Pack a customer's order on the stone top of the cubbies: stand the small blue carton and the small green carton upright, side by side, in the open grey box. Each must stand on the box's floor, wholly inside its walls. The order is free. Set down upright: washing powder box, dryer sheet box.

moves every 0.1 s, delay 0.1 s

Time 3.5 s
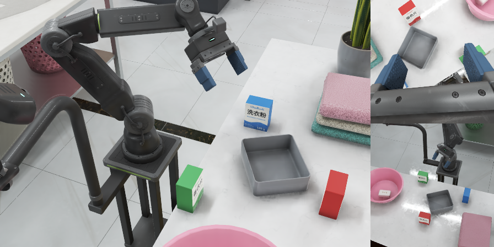C541 R518647459549565442424499435094

hold
R503505507500498500500
R508513518501495501500
R512522530502493502500
R516528538503491503500
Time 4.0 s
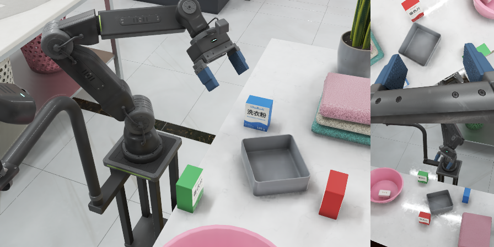C541 R520651464551566445427498432094

R518530542503490503500
R518531543503489503477
R518532543502489503500
R518532543503489503500
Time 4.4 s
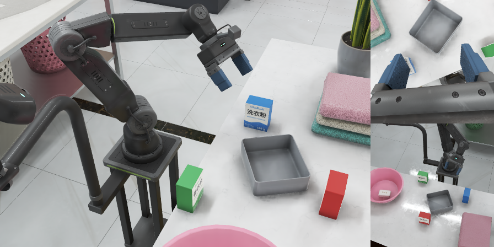C541 R528664482555570455438498422081

R518532544503489503500
R518531544503489502500
R519533542502488501500
R519534538502489500500
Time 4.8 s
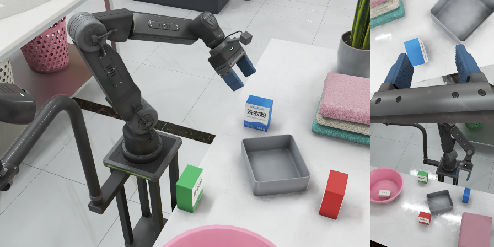C541 R535677500559573466451499413071

R517531528502491500500
R513526516
R508517507501497500500
hold
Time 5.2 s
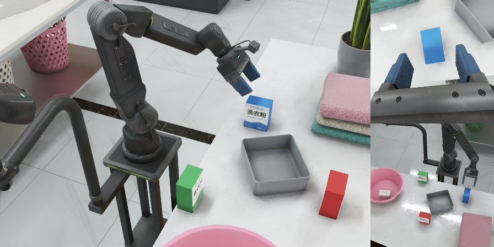C541 R542689510562574473460500408071

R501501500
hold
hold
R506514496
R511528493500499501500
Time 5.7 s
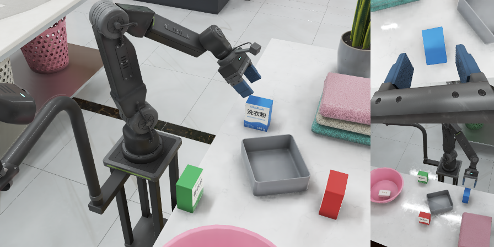C541 R543690510562574474461501408071

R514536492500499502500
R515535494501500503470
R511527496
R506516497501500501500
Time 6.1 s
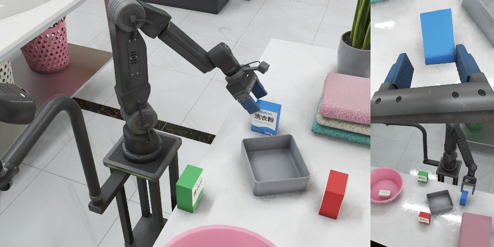C541 R549705507560576475461500408071

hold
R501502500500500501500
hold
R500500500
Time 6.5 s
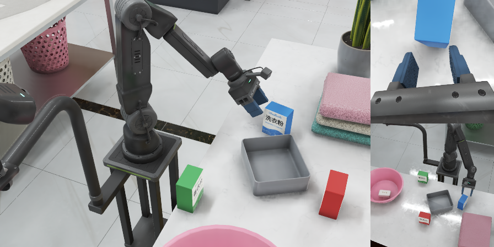C541 R550707507559577475461500408048

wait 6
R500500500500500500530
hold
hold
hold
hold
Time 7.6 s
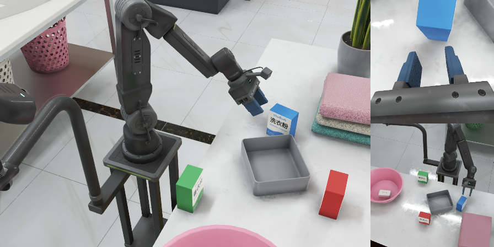C541 R549707506559577475461500408041

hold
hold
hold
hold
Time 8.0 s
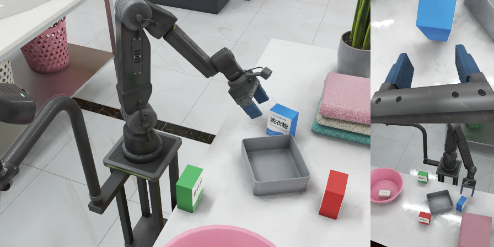C541 R549707506559577475461500408071

hold
R503500498500504499500
R507500495500512499500
R513500491500517499500
R517500487500518500500
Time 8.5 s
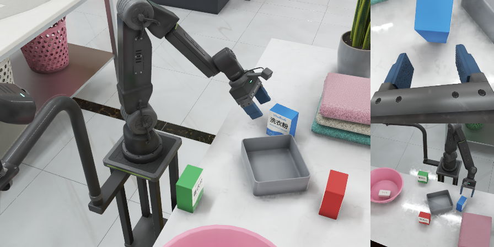C541 R551707505558576471454500411071

R523500481499515500500
R529500477499509499500
R527500478499503499470
R519499485
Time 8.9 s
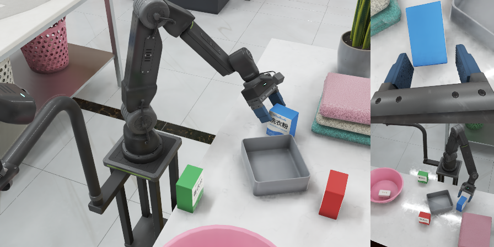C541 R560707498551576459437500422071

R510499492
hold
R500500500500500500500
hold
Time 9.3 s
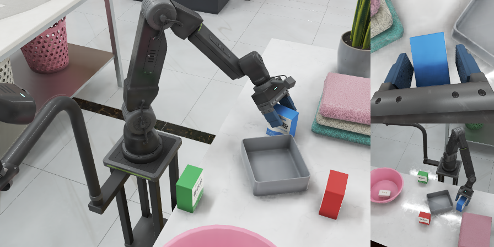C541 R565707494551575458437500423071

R500500500
hold
hold
hold
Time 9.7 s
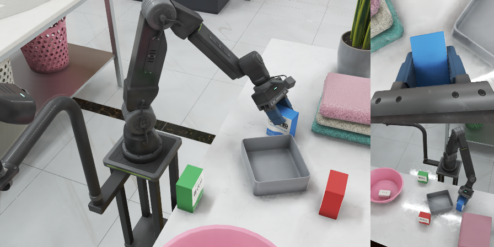C541 R565707494551575458437500423045

R500486500500500500496
R500471500
R500458499500503499500
R499451495499507499500
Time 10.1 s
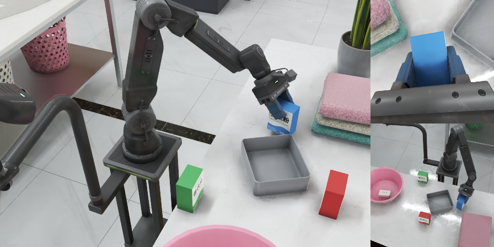C541 R565699494551576458436500423044

R499449488499511499500
R498455480500514499500
R497469471500516500500
R496483466500518501500
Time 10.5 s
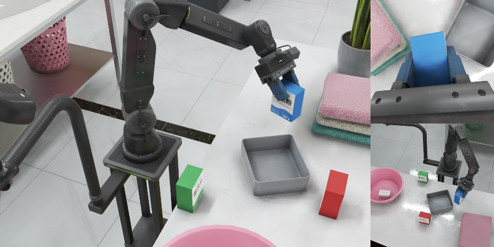C541 R565680487544575450424501435044

R496493463500518501500
R496498461500518501500
R496502460500518500500
R497504461500518499500
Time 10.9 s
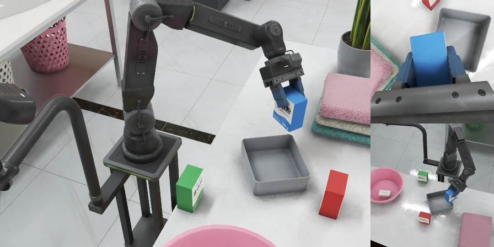C541 R563677471528576441410500457044

R497513464499518499500
R497520469499517500500
R497524480500512501500
R498522491500508500500
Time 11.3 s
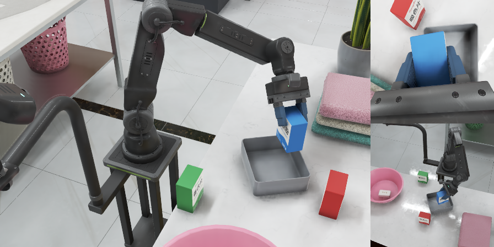C541 R561683457513575436402500480044

R499514497
hold
hold
hold
R500514501500501500500
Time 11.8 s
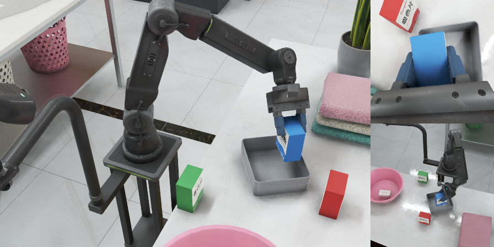C541 R561688456510575435401500485044

R500529502500503500500
R500538501
R500536500
R500527500
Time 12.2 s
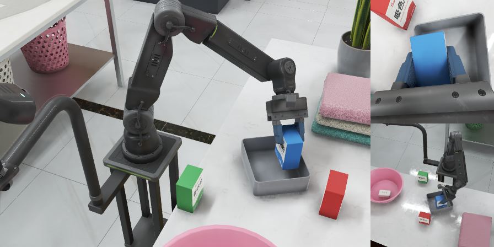C541 R561698456508575435401500488044

R500516500
R500507500
hold
hold
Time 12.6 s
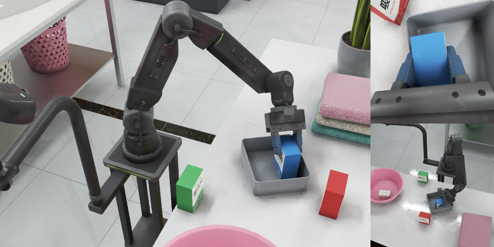C541 R561706456508575435401500488044

R500500500
hold
hold
hold
R500500500500500500510
R500500500500500500509
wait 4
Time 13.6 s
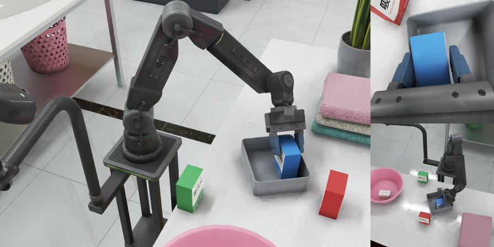C541 R561706456508575435401500488053

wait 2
R499488507
R498474515
R496461521500501500500
R492456521501502499500
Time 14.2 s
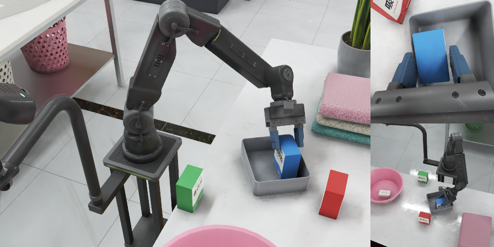C541 R561701459508575435401500488053

R478460511503505499500
R464469499504508500518
R455483486504511501500
R451493478505513501500
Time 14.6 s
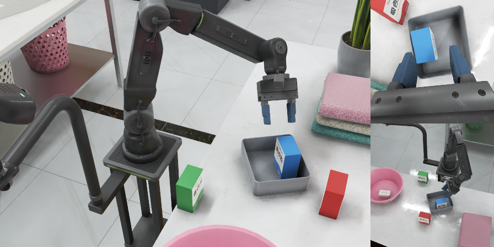C541 R552685464505577437400502494053

R450500474505513500500
R450501473505513500500
R450502473505513500500
R450502473505513500500
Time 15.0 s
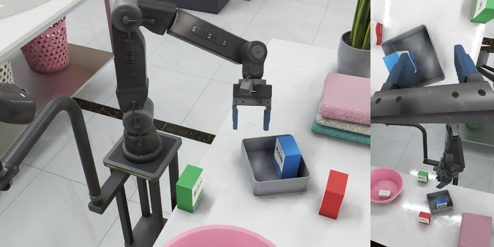C541 R531683454494582443401501512071

R451502473504512500500
R452502473503511500500
R453505473502511499500
R456508474501510499500
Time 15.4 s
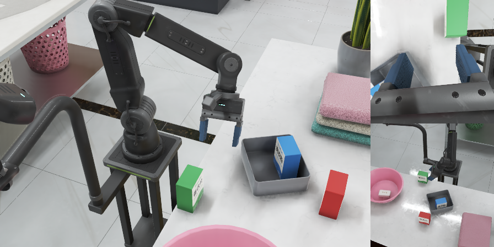C541 R510684443485586450404501529071

R467512479500508500500
R480514486
R491510492500502501500
R497504497
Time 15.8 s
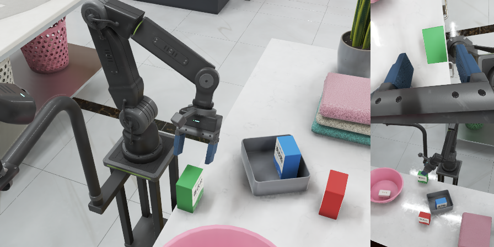C541 R496689434481586453408501540071

hold
hold
R499514496
R497529491
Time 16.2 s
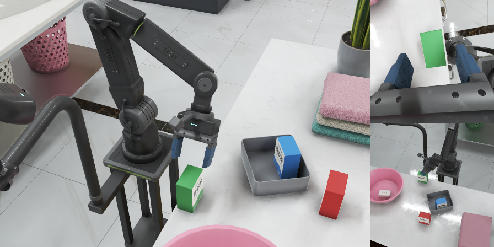C541 R495690434480586454409500541071

R495538488501499500500
R495537489502499500470
R497528493502500499500
R498516496
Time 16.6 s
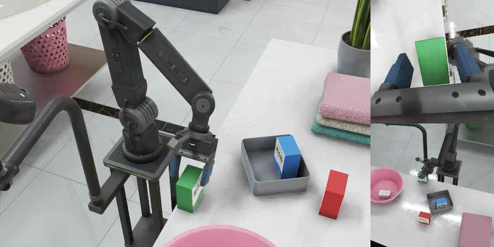C541 R494704429480587455408500540071

R499507498
hold
hold
hold
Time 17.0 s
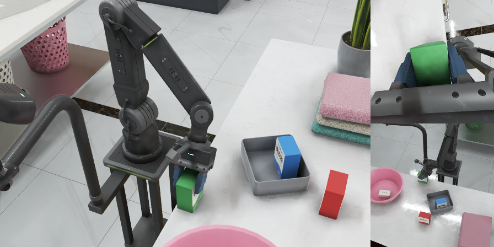C541 R493708428481587456408500540045

hold
R500499500500500500496
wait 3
R501486500
R501471500500499500500
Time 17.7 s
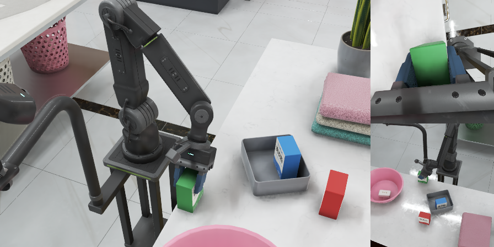C541 R493708428480587456409500540044

R504459502499497500500
R509452504499495501500
R517451507500492500500
R524456511500490500500
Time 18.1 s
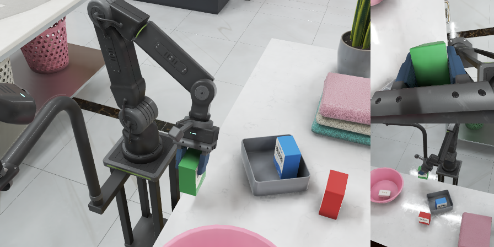C541 R496690429483587454406500535044

R534466515500488500500
R542477519501486500500
R547488521501486500500
R548496522501487500500
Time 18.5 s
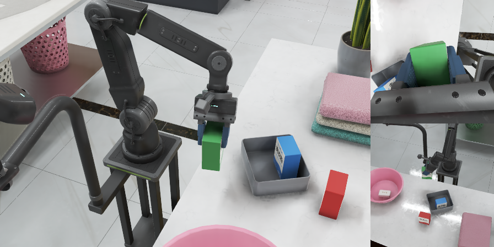C541 R511677436491587452402500517044

R549500523501487500500
R549501523500487500500
R549503523500488499500
R546505521499490498500
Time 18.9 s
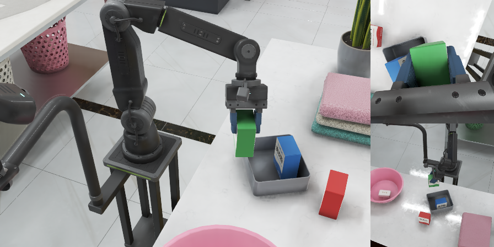C541 R531676446500587452400499499044

R535508515499492498500
R522511510500495499500
R510509504
hold
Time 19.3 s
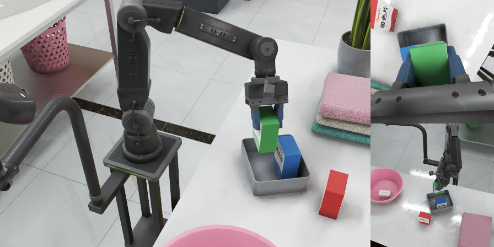C541 R544679452506587451401501489044

hold
R500500500
hold
R500507500500499500500
R500520500500499501500
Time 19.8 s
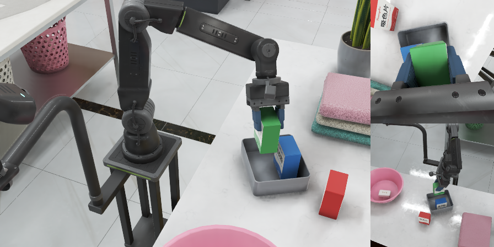C541 R545680452506587452401501489044

R500534500
R500545501
R500547500
R499541500
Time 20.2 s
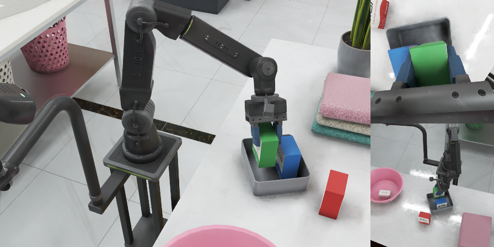C541 R545695452506587451401500488044

R499530500501499500500
R500519501
R500509500
R500503500
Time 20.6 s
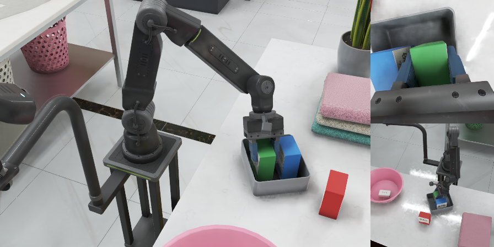C541 R545707452506588452401500488044

hold
hold
R500501500500500500510
R500501500500500500509
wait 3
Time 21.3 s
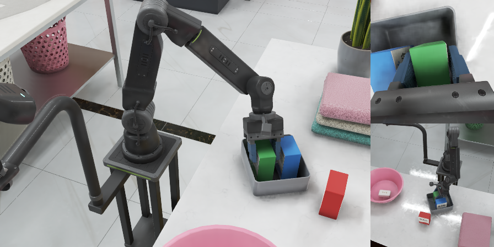C541 R545707452506588452401500488054

hold
R500493502
R499482506
R499469511499500500500
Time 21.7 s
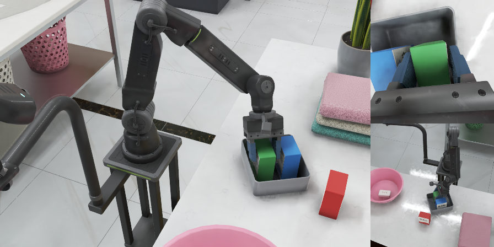C541 R545705452506588452401500488053

R499460515
R498456516
R498455516
R498461514
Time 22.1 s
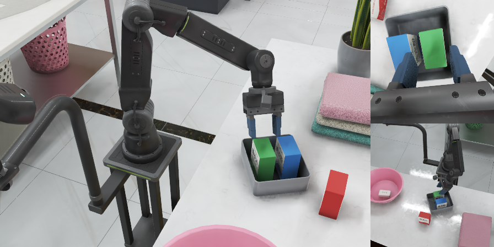C541 R544689458506587451401500487053

R498471510501500500500
R499484506
R500493502
hold
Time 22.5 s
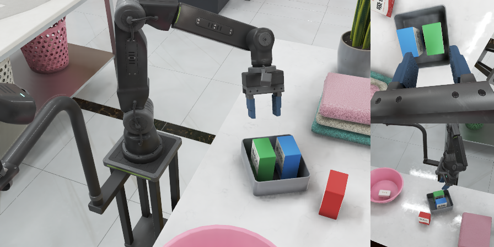C541 R543678462506588452401500488053

hold
hold
hold
hold
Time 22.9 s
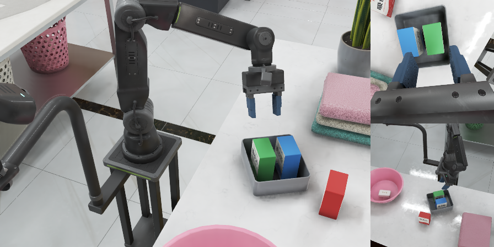C541 R543678462506588452401500488053

hold
hold
hold
hold
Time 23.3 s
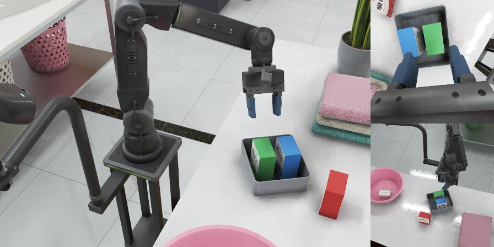C541 R543678462506588452401500488053

done
